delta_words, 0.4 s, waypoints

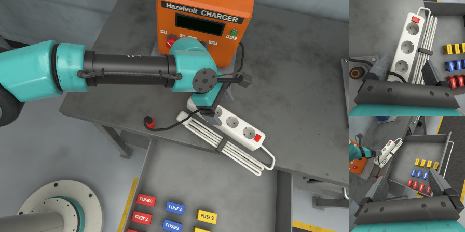R -98 337 -138, 77 54 34, 24 24 -94, 94. L 156 507 239, 56 77 -31, -47 -1 -88, 79. Camera 1451, 4 92 39, 100 -4 0

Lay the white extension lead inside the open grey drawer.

R right 0 L right 22 down 44 near 5 ccw 1
